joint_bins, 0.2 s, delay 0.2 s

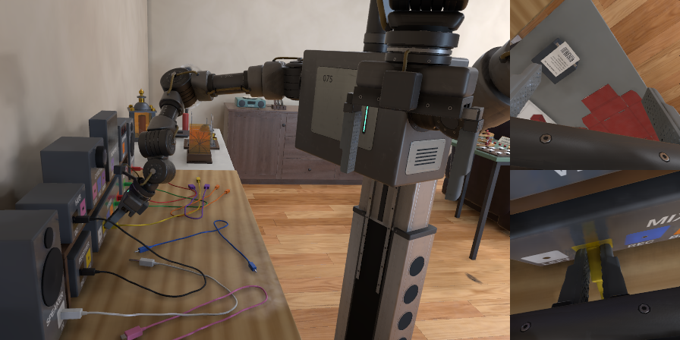R joints 83 44 -121 100 -38 -51 -25, 606 -378 49, 63 -23 -74, -36 -93 -1, 14. L joints 152 50 -132 117 -84 36 165, 415 397 413, -1 0 -100, -34 94 0, 110. Torso joints 782. Base. Camera 768 668 534, -49 -82 -29, -86 50 6

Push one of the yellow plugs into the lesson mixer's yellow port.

128 127 128 125 130 130 126 57 126 126 128 126 129 128 127 255 128 128 128 128
